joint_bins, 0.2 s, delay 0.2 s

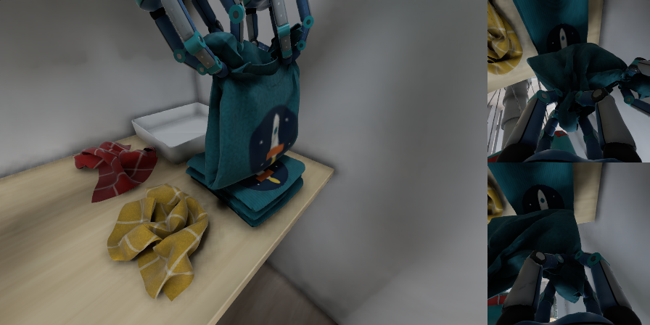R joints 124 50 -126 99 -50 78 -10, 412 -255 1073, -26 -23 -94, -50 -80 34, 6, tips 0 -11 119, 8 0 119, 0 9 120, -10 0 120. L joints 114 20 -98 84 -42 47 29, 380 -132 1073, -17 -45 -88, 81 -58 14, 9, tips 0 11 119, 7 0 118, 0 -11 120, -9 0 120. Torso joints 493. Base. Head -28 36. Camera 154 -41 1102, 71 -38 -59, -47 -88 0

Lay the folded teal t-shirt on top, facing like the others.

128 132 124 133 125 130 124 0 128 128 128 128 128 128 128 128 128 128 128 128 128 122 127 129 133 119 131 0 128 128 128 128 128 128 128 128 128 128 128 128 129 128 128 128 128 128
